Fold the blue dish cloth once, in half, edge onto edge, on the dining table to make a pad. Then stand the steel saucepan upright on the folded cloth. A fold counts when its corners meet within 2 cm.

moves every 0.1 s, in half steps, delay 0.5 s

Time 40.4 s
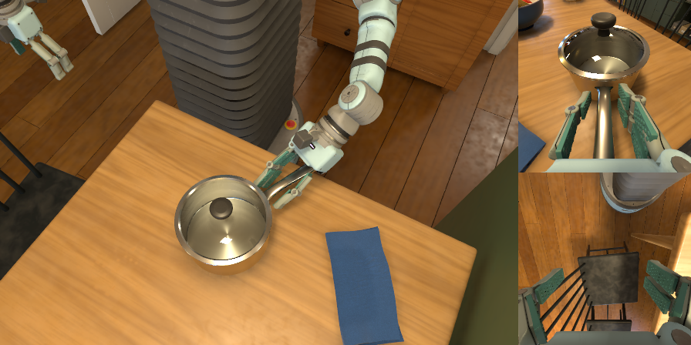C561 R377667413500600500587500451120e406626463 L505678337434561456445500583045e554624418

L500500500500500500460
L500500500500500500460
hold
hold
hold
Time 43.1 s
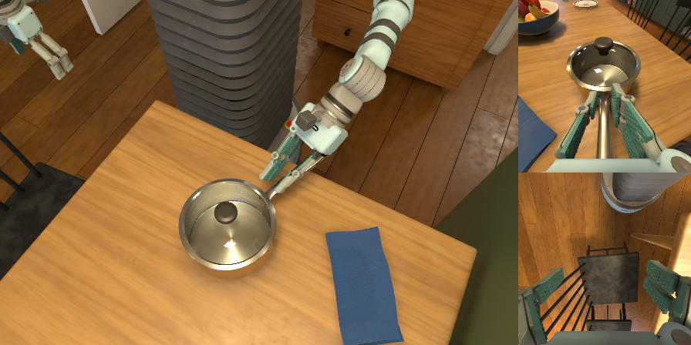C561 R377667413500600500587500451120e406626463 L507666338439561450436500577042e564620422

L500524500
L500516500
L499510499
hold
hold
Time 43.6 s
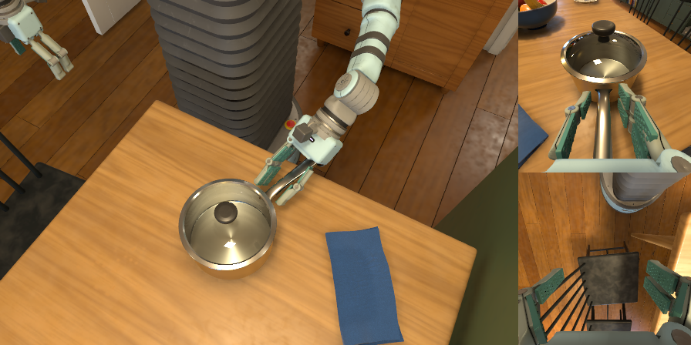C561 R377667413500600500587500451120e406626463 L506676337439561450437500577045e557625422

L500502500500500500500
L500502500500500500460
L500502500499500501460
L499500501499500501460
L499500501499500501466
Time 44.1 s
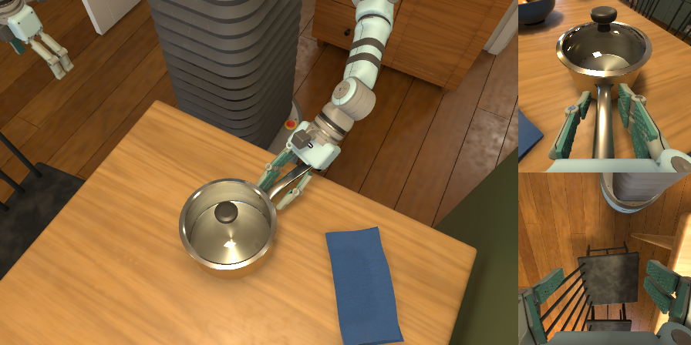C561 R377667413500600500587500451120e406626463 L506679337439562450437500577045e555626421

hold
hold
hold
hold
L499498499498500504500
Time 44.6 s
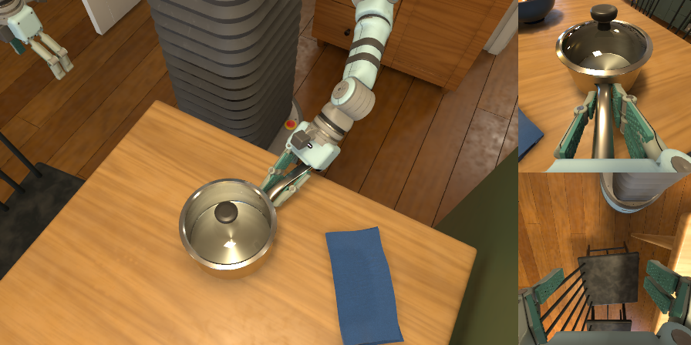C561 R377667413500600500587500451120e406626463 L506679337440562450437500577022e555626421

L499492499497500506500
L497484497
L497476497494500505500
L499468501491500508500
L497464506
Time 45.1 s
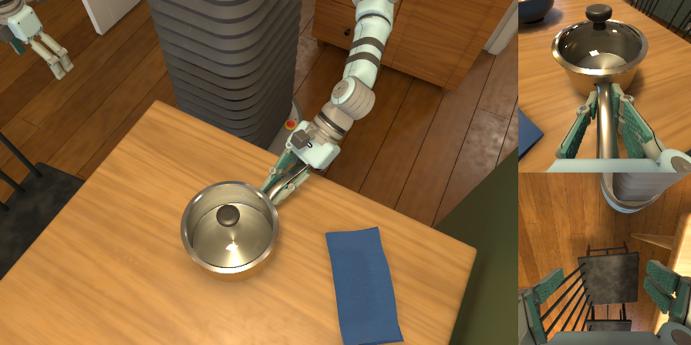C561 R377667413500600500587500451120e406626463 L506679337440562451437500577020e555626421

L498474504494500505500
hold
hold
hold
L514482498494496505500
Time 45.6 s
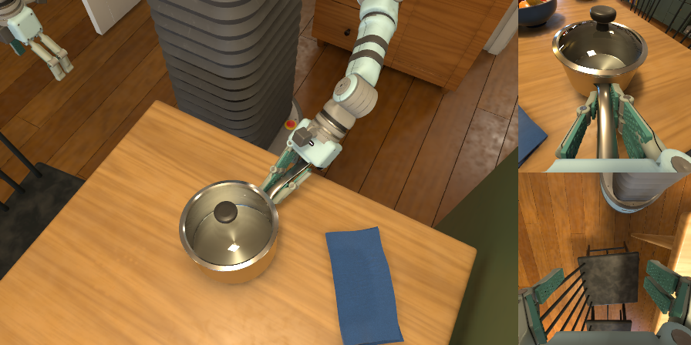C561 R377667413500600500587500451120e406626463 L506674336440562450436500577020e558624422

L536474494494492505500
L561466489496486504500
L580460486497482503500
L587462482497478503500
L587472479496478504500
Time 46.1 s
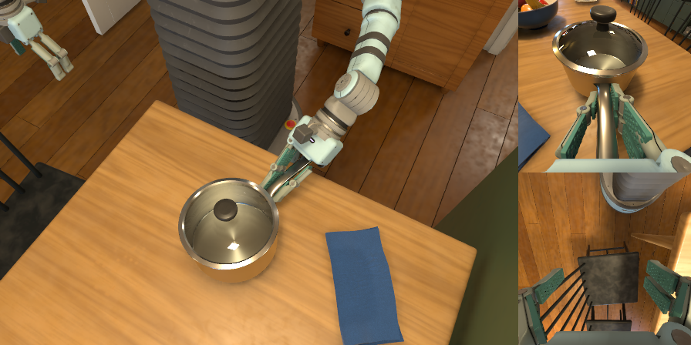C561 R377667413500600500587500451120e406626463 L507673336439561449435500576020e560623422

L587482476496478501500
L589490475496478501500
L593492474494480500500
L593496474494482500500
L589508472494484500500
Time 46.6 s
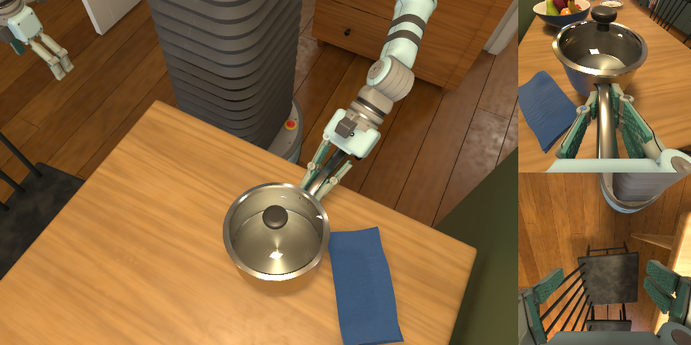C561 R378667413500600500587500451120e406626463 L531665331450560438421499562020e573611422

L577518474493486501500
L547532486
L517538495494494500500
L499532499
L494522503
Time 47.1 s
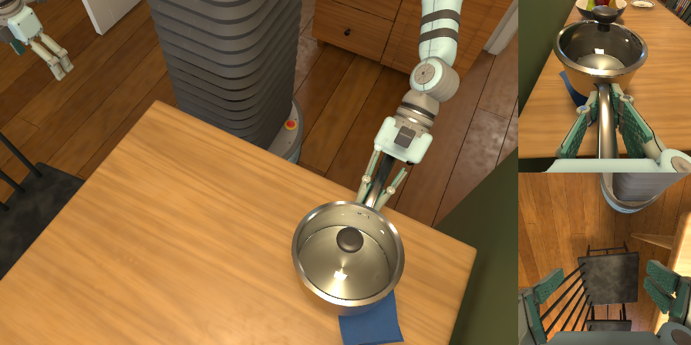C561 R378667413500600500587500451120e406626463 L553666324459560432414499551020e574607419

L494510503
L498504504
L498502504
hold
L499500501
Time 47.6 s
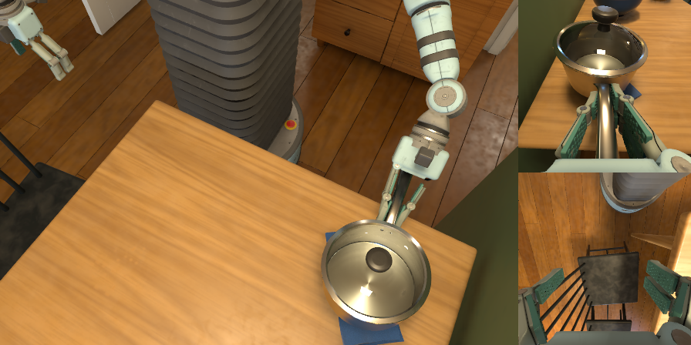C561 R378667413500600500587500451120e406626463 L559675321463560430412500547020e565613414

hold
hold
L499500501497502500524
L497502500
L497502500499500499500
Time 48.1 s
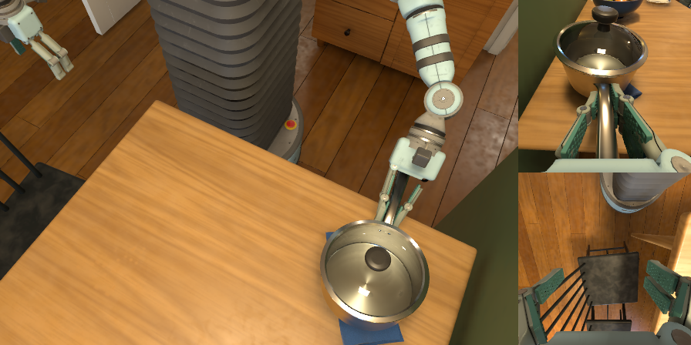C561 R377667413500600500587500451120e406626463 L559676322463559429411499546020e564614414

hold
hold
L503490503
L504476504
L508450509
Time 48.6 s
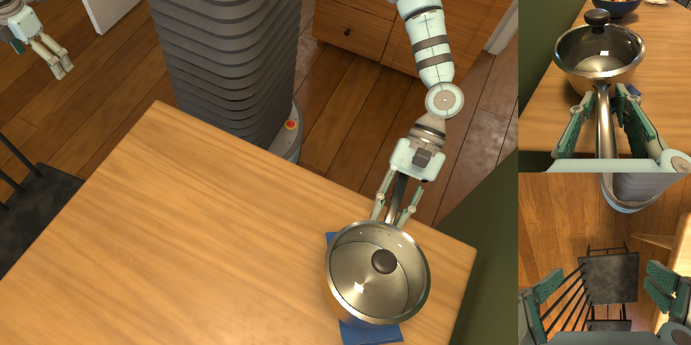C561 R377667413500600500587500451120e406626463 L559676322462559429411500546045e564614413

L511424515
L505422517
L501442516
L500466508
hold
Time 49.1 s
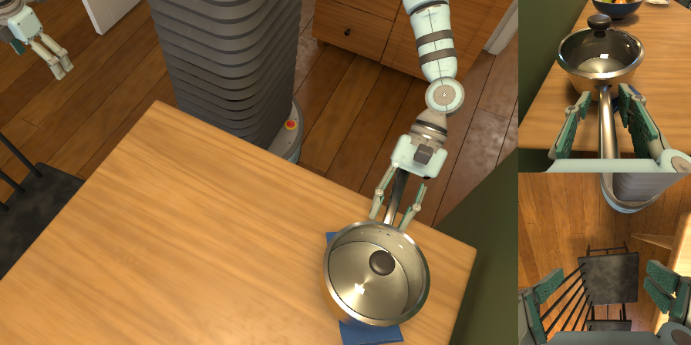C561 R377667413500600500587500451120e406626463 L560671323463559428411500546045e570611417

hold
hold
L500498500
L501492499503500497500
L501484499509500495500
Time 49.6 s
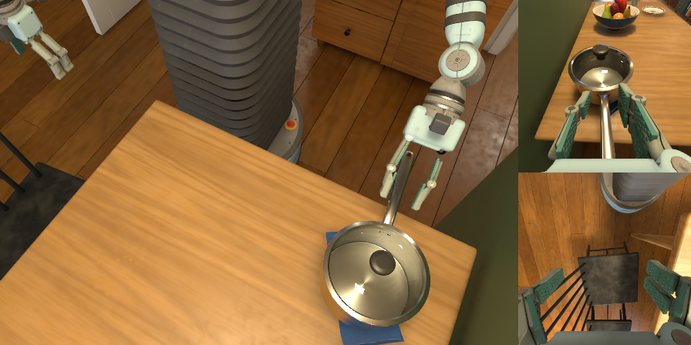C561 R377667413500600500587500451120e406626463 L561658326463559428411500546045e581596420

L502474496514500492500
L500466492520502489500
L502458490524502488500
L503452489529500487500
L506452489527500485500
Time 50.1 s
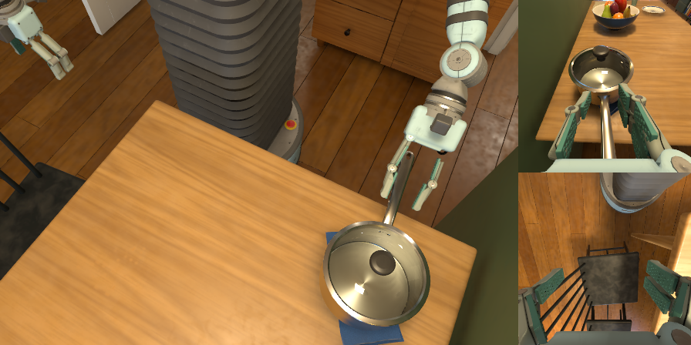C561 R377667413500600500587500451120e406626463 L561657325464562430411500546045e582594419

L507456490525498485500
L504466493520498489500
L503478494513500493500
L499490499506500497500
L497498500503500500500
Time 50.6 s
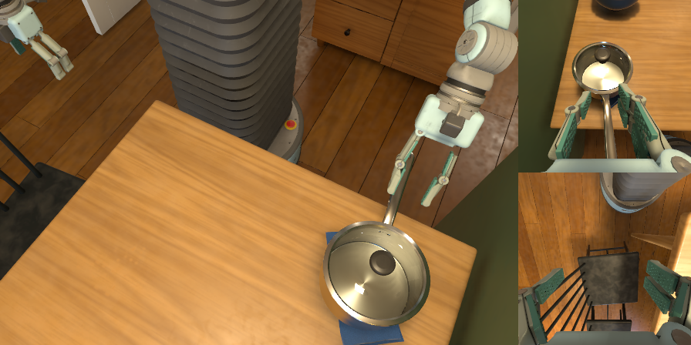C561 R377667413500600500587500451120e406626463 L562645323472580447412500547045e580586412

hold
hold
hold
hold
hold
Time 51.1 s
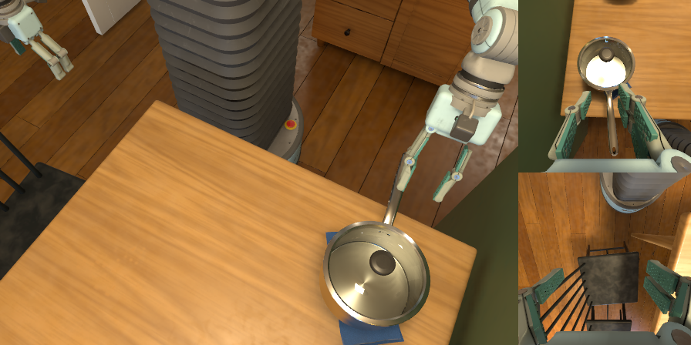C561 R377667413500600500587500451120e406626463 L563640322477587456411500546045e576590407

hold
hold
hold
hold
hold
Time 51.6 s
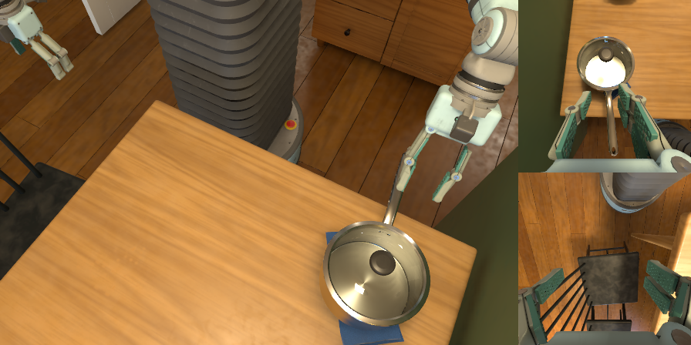C561 R377667413500600500587500451120e406626463 L563640322477587456411500546045e575590407

hold
hold
hold
hold
hold
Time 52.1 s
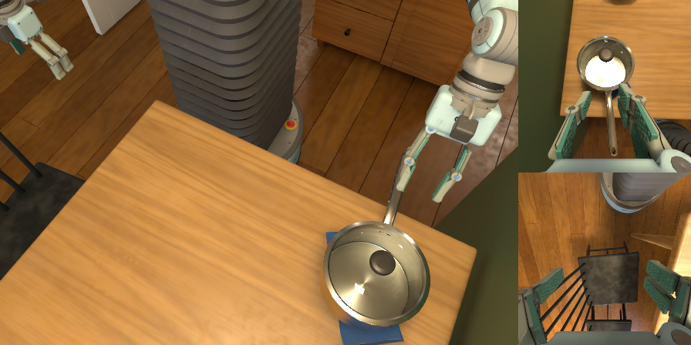C561 R377667413500600500587500451120e406626463 L563640322477587456411500546045e575590407

done
